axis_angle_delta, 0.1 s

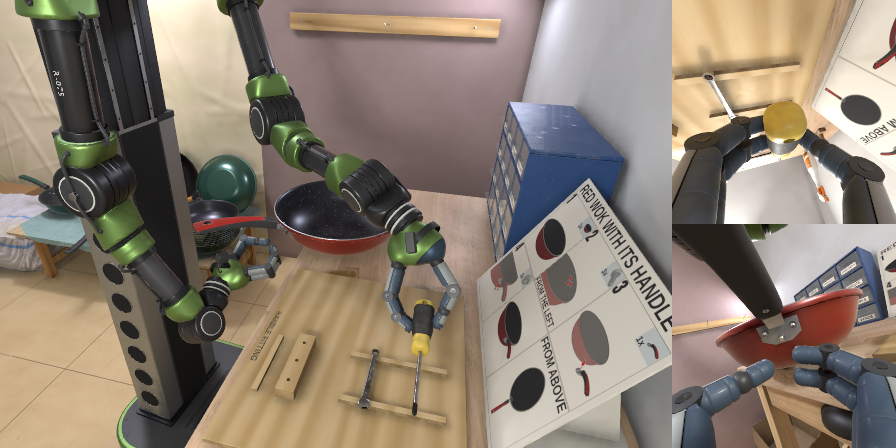R 268 -3 912, 57 75 35, 82 -51 -24, 16, tips 0 -17 129, 12 16 130, -12 15 130. L 646 -232 995, 29 -58 -76, 95 8 31, 25, tips 0 21 144, 12 -21 145, -12 -21 146. Base. Camera 679 -742 1439, -29 82 -49, 94 34 2

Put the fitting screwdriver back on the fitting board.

right position: 0.0 0.0 0.0; rotation: -0.95 -0.16 0.27 0.1; gripper: 1.6; thumb: 0.0 0.1 0.0; index: 0.0 0.0 0.0; middle: 0.0 0.0 0.0
left position: 0.8 1.8 -2.4; rotation: 0.37 0.92 0.10 9.5; gripper: 1.0; thumb: 0.0 -2.7 -1.2; index: 0.0 2.3 -1.0; middle: 0.0 2.3 -0.9
base: 0.0 0.0 0.0
